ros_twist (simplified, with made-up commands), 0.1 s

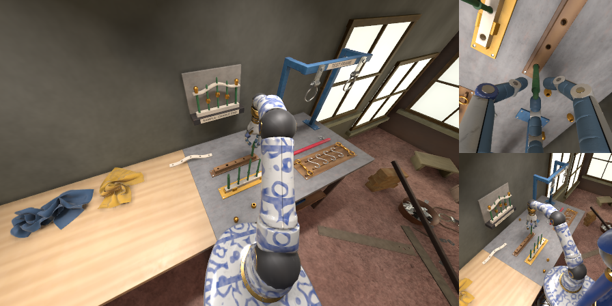R 607 -160 139, -1 0 -100, 98 20 -1, 28, tips 0 -22 147, 19 11 147, -19 11 147. Base. Camera 18 131 728, 67 -17 -72, -24 -97 0

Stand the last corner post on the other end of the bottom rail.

twist: {linear: {x: 0.001, y: 0.002, z: -0.031}, angular: {x: 0.00, y: 0.00, z: 0.00}}
gripper: {position: 0.028}
thumb: {thumb_x: 0.000, thumb_y: 0.000, thumb_z: 0.000}
index: {index_x: 0.000, index_y: 0.000, index_z: 0.000}
middle: {middle_x: 0.000, middle_y: 0.000, middle_z: 0.000}
cmd_vel: {linear: {x: 0.000, y: 0.000}, angular: {z: 0.00}}
